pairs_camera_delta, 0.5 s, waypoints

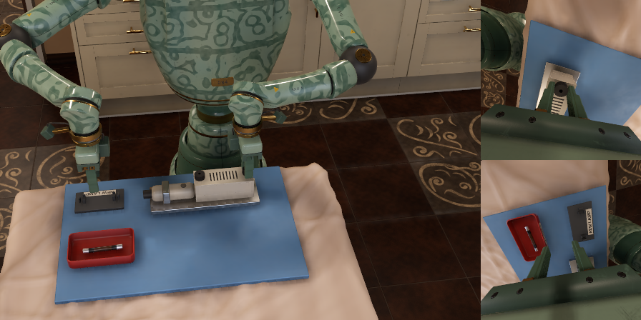R -336 45 1537, -1 76 64, -14 -64 76, 42. L 17 22 1644, 0 76 65, 20 63 -75, 24. Base. Camera 1949, 0 -76 -65

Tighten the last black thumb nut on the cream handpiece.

R: position x=+0 y=+0 z=+0 grip=+1 | L: position x=+1 y=+0 z=+0 rotation rx=+0.1 ry=-36.2 rz=-30.7 grip=+15 | base forward=+0 left=+0 turn_left=+0.0
